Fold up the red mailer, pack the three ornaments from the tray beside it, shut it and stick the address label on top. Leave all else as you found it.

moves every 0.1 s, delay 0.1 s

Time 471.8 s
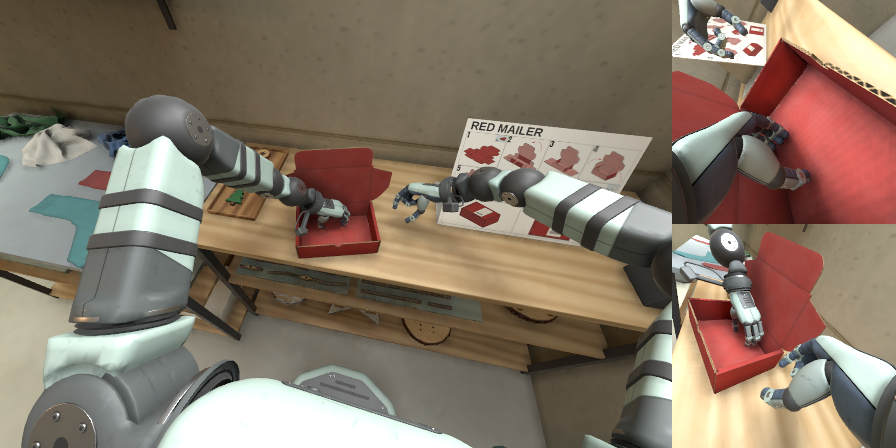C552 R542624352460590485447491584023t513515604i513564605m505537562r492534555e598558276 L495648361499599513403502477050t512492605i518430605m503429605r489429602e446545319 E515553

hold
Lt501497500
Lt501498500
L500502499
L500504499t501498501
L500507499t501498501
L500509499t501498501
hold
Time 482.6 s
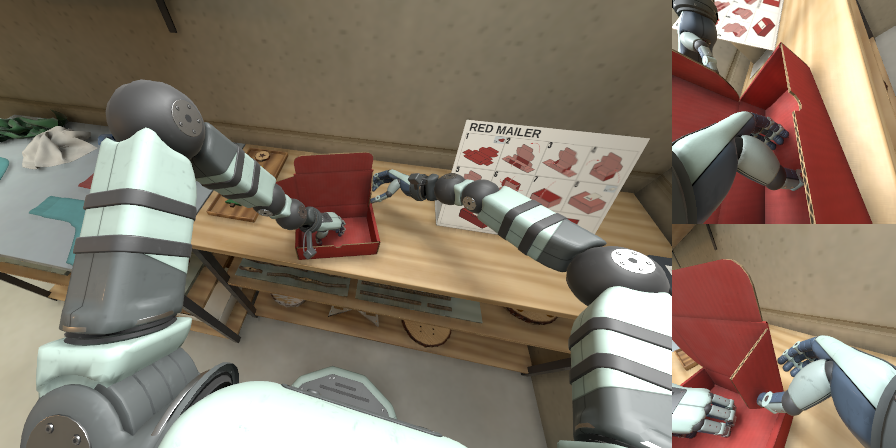C552 R525621370418557494493500600045t513507604i517565605m504564605r490565602e590577284 L493648352496599511413502450051t513493604i517429605m503429605r489429602e446539317 E514553

R528500502t499505500m500499500 Lt504492500
R521500502t499505500r500499500
R510501501t500504500 Lt504491500
Rt500504500 Li500508500
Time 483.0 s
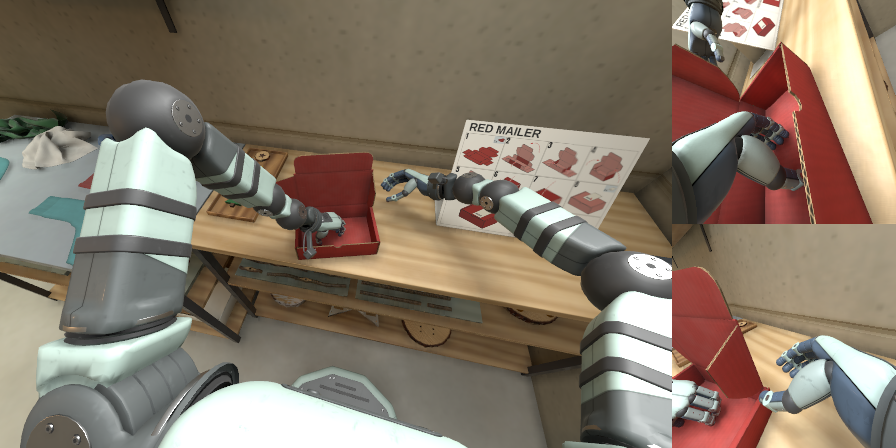C552 R535621370418557494493501600038t512512604i518563605m503563605r490563602e594576282 L493648352495599511413502450051t513493604i518429605m503429605r489429602e446539317 E514553

hold
Rt500503500
R499500500
R499496499501500499500
R500484495506501496500e510494492 Li500509500
R500470491511501493500
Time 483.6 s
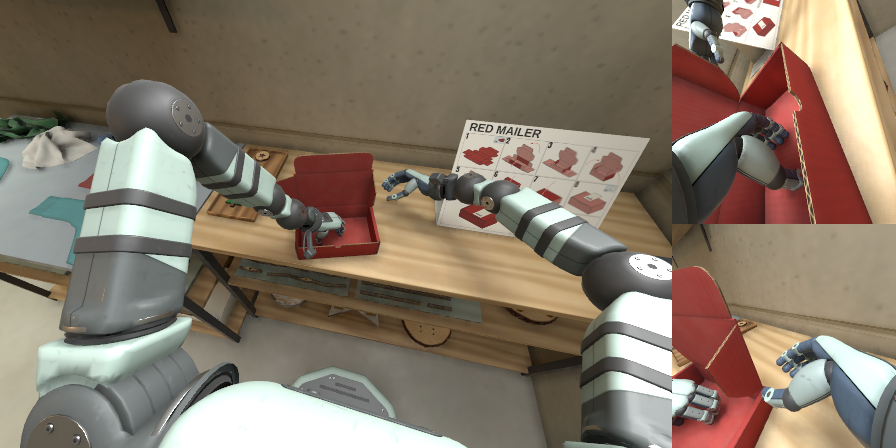C552 R535621370418558494493500600034t513516604i518563605m504563605r490563602e594576281 L493648352495599511413502450051t513492605i518429605m503429605r489429602e446539317 E514553

R500459487514501492500 Li500509499
R500455486515502491500
R497454487515502490500
R492455489515502489500
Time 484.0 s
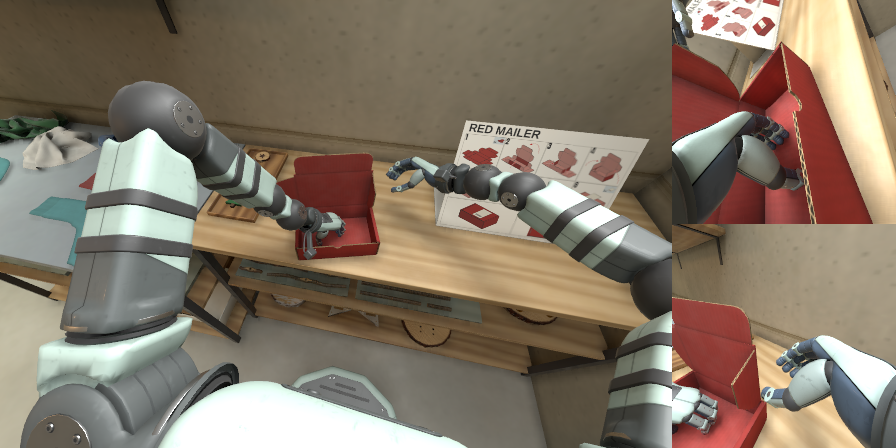C552 R536606366426566508495482598034t513516604i518563605m504563605r490563602e602568274 L493649352495599511413501450050t513492605i518431605m503429605r489429602e446539317 E514553

R480460493514503488500 Li500507500
R467466498512504487500e487478508
R456473503510505487500 Li500506501
R452480507508505487500 Lt503491500
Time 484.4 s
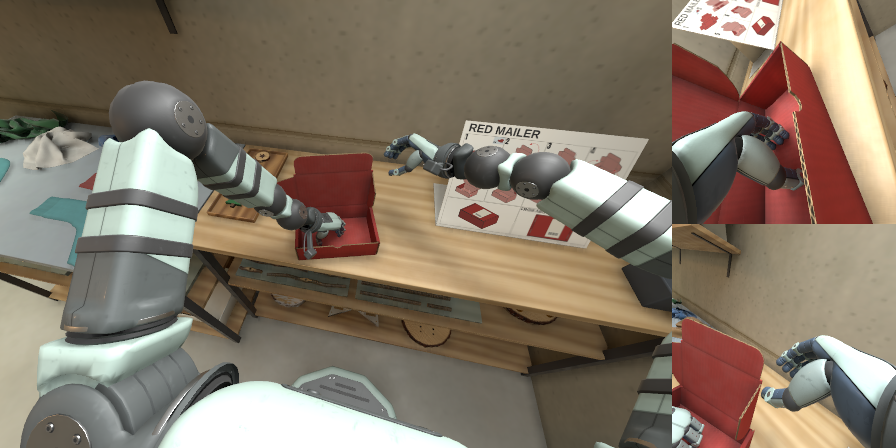C552 R529589364439575525494464593034t513516604i518563605m504563605r490563602e602557273 L493649352495599511413501450050t513492605i517431605m503429605r489429602e446539317 E514553

R455484507506505489500
R464488506504504491500 Li500505500
R481494503 Li500505500
R494498501 Li500505500
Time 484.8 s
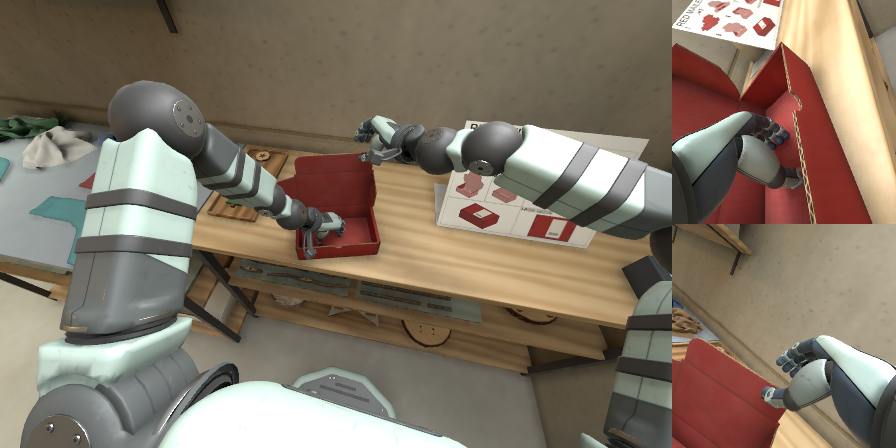C552 R512581367454581536494457590034t513516604i518563605m504563605r490563602e588547281 L493648352496599511413502450048t513491605i517431606m503429605r489429602e447539317 E514553

hold
Li500505500
Lt502493499i500504500
Lt502494499
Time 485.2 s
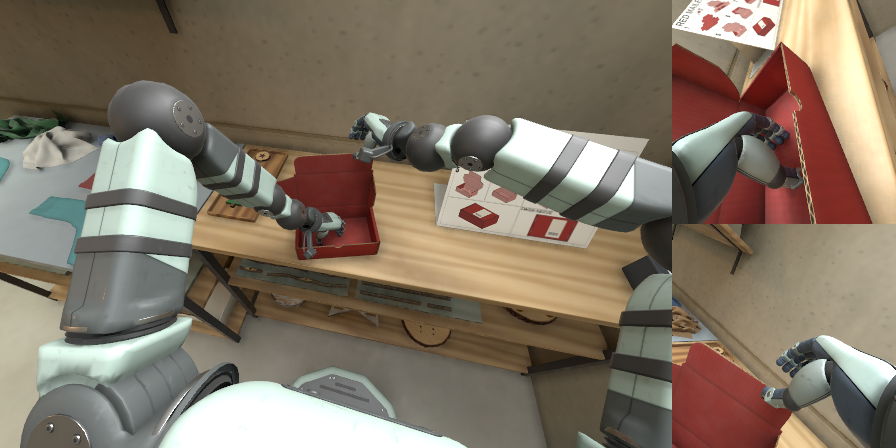C552 R510581367455582536494456590034t513516604i518563605m504563605r490563602e586546282 L493648352495599511413502450048t513491605i517431606m503429605r489429602e446539317 E514553

R500501501
R500501502 Li501503500
Lt502495500
R499500501
Lt501496500
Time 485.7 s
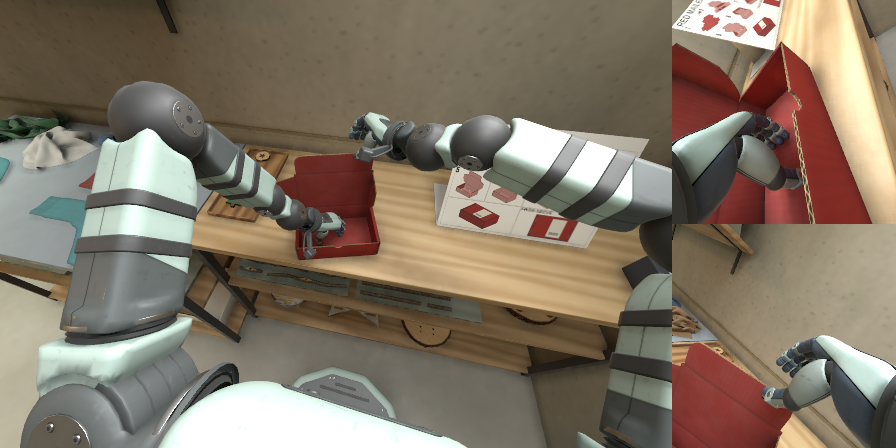C552 R510581367455582536494456590034t513516604i518563605m504563605r490563602e586547282 L493648352496599511413502450048t513490604i518430605m503429605r489429602e446539317 E514553

Lt501496501i500503500
R500507501 Lt501497501i500502500
R500517503501500500500
R499525505
R499527506
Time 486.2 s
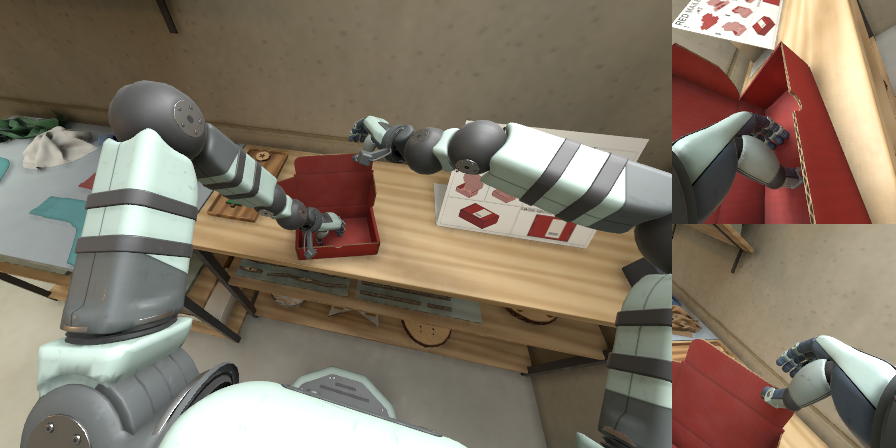C552 R510584368455581537494456589034t513516604i518563605m504563605r490563602e586548282 L493648352495599511414501450048t513490605i517430605m503429605r489429602e447539317 E514553

R499520505 Lt501498500
Li501501501
R499502500 Lt501499500
Li501500501
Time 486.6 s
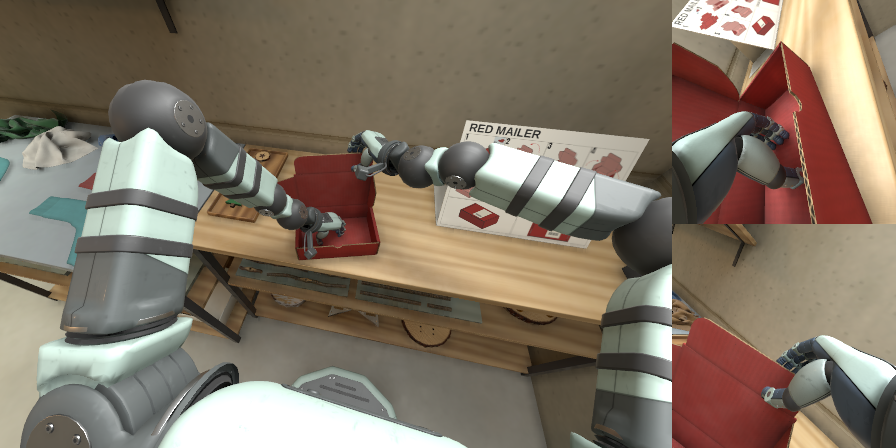C552 R510592370455581537494456589034t513516604i518563605m504563605r490563602e586552284 L493648352495599511413501450048t513490605i517431605m503429605r489429602e447539317 E514553

Rt500499500i500499500
R500500501t500503500i500496500m500496500r500497500
Rt500504500i500494500m500495500r500495500 Lt500500501
Ri500494500 Li501499501
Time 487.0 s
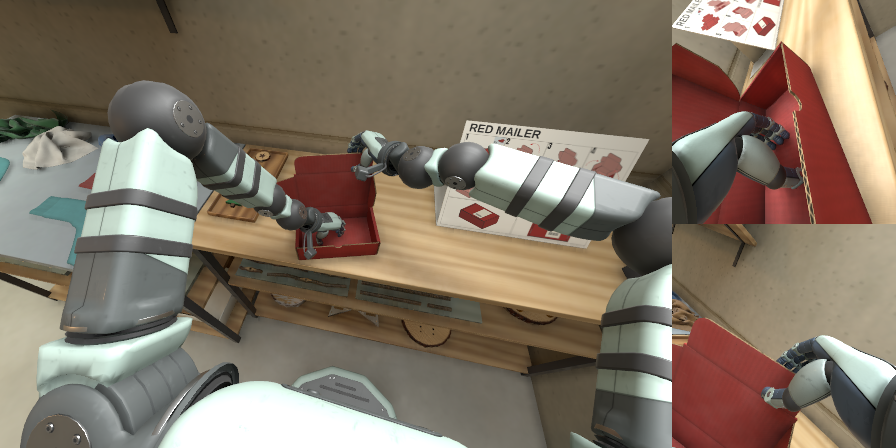C552 R510592370455581537494456589033t513516604i518561606m504562605r490563602e586553284 L493648352495599511413502450048t513490604i518431605m503429605r489429602e447539317 E514553

Rt500504500i500494500m500495500r500496500 Lt500501501
Rt500503500i500494500m500495500r500496500 Lt500501500
Rt500503500i500494500m500495500r500496500 Li501498500
Rt500503500i500494500m500495500r500496500 Lt500502500
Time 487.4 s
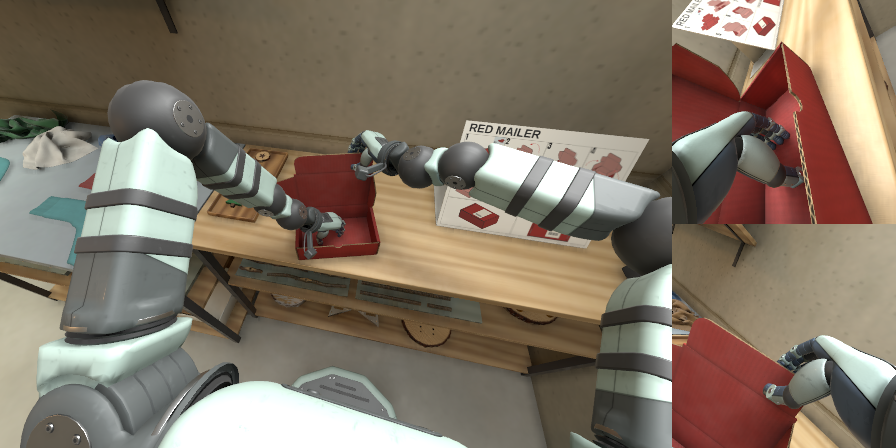C552 R510592370455581537494456589021t513521604i518554606m504556605r490557602e586553284 L493648352495599511414502450047t513490605i518431606m503429605r489429602e447539317 E514553

Rt500504500i500494500m500495500r500496500 Li501497500
Ri500494500m500495500r500496500 Lt499502500i501497500
Rt500504500i500493499m500495500r500496500 Lt499503500
Rt500504500i500494499m500495500r500496500 Li501496500
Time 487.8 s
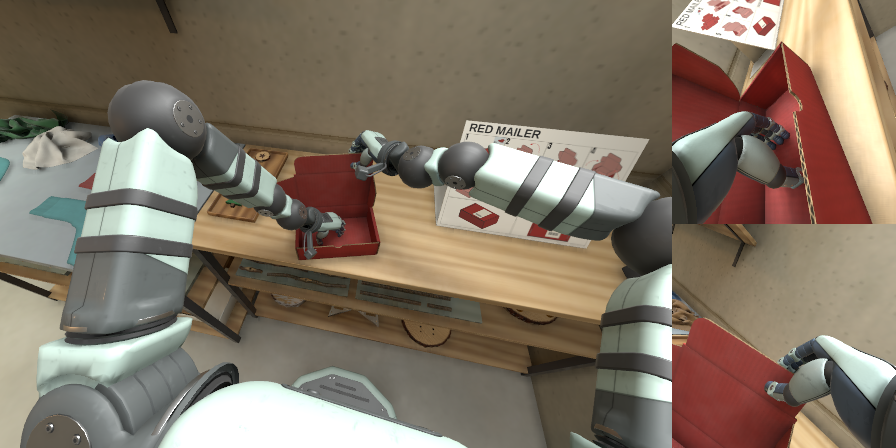C552 R510592370455581537494456589011t513525604i518547606m504550605r490552602e585553284 L493648352495599511414501450048t513490605i518431606m503429605r489429602e447539317 E514553

Rt500504500m500495500r500496500
Rt499504500m500495500r500495500 Lt499504500i501496500
Rt500507498i499495498m500498499r500494500
Rt502522491i498487494m500495497r500492500 Li501495500
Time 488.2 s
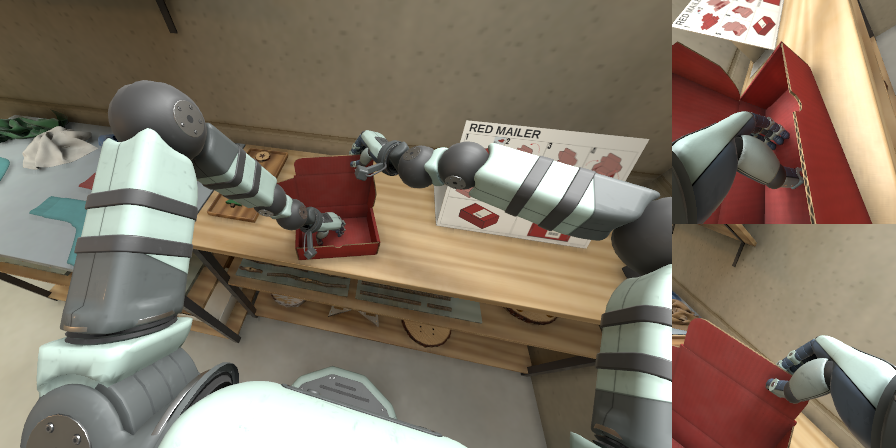C552 R510592370455581537494456589003t513528605i518543606m504544605r490547602e585552284 L493648352495599511414501450048t513490605i518431605m503429605r489429602e447539317 E514553

Rt505534481i498479488m500492494 Lt499505500
Rt505535479i496478487m501492495
Rt504535479i494477487m501492496r500497500
Ri496475486r501494497 Li501494500
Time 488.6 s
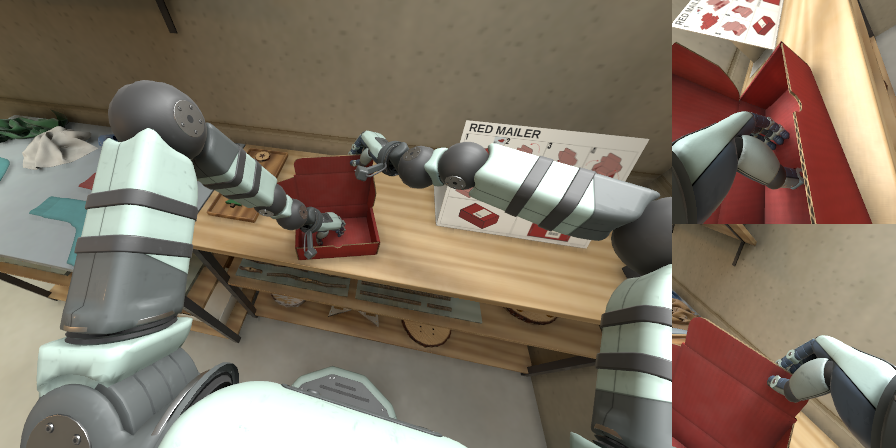C552 R510592370455581537494456590000t514532603i519542605m503541603r490540602e585553284 L493648352495599511414501450048t513491604i518431605m503429605r489429602e447539317 E514553

Rm499491495 Lt498506500
Ri497475485r501494497
Li501493501
hold
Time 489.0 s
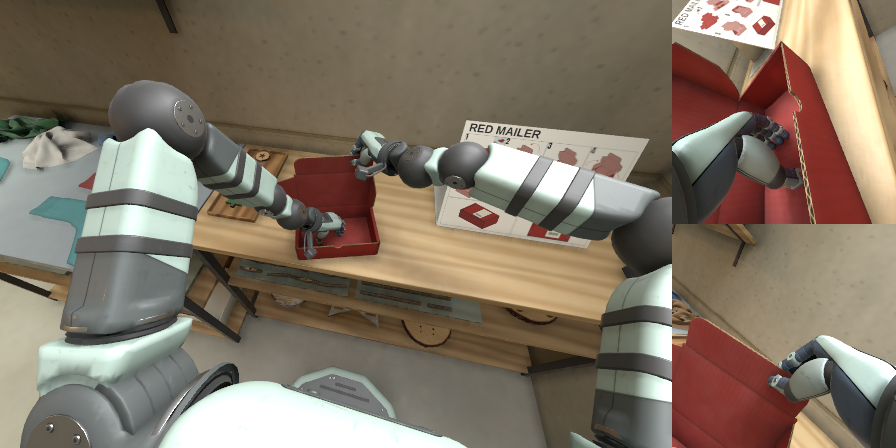C552 R509592370455581537493456590000t513531603i518541605m502540604r489539602e585552284 L493648352495599511414501450048t513491604i517431605m503429605r489429602e447539317 E514553

Lt498507500
hold
hold
Lt500502500i502493500
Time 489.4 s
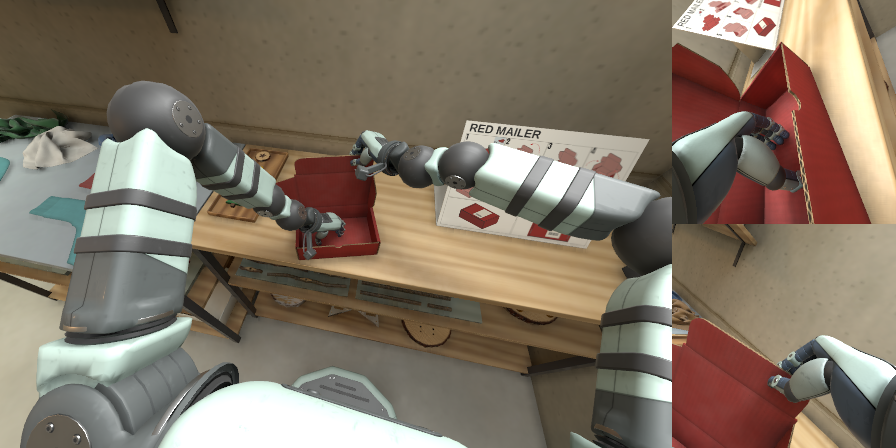C552 R510592370455581537493456589000t513531604i518541605m502540603r489538602e586553284 L493648352496599511413502450052t511494605i517430606m503429605r489429602e446539317 E514553

hold
Lt501501499i502493499
hold
Lt501500500
Li501493500
hold
R501499500 Lt501499501
Li501494501
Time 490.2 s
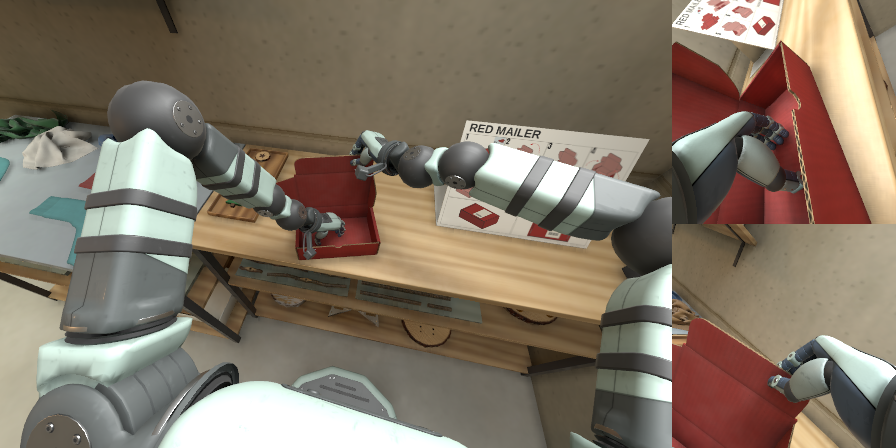C552 R510592370455581537493456590000t513531604i518541605m502540603r489538602e586553284 L493649352495599511414501450052t512494604i518429605m503429605r489429602e447539317 E514553

Lt501499500
Rt504535479r502494497 Lt502498500
hold
R500500499502501500500e502505500
R501502496509500501500
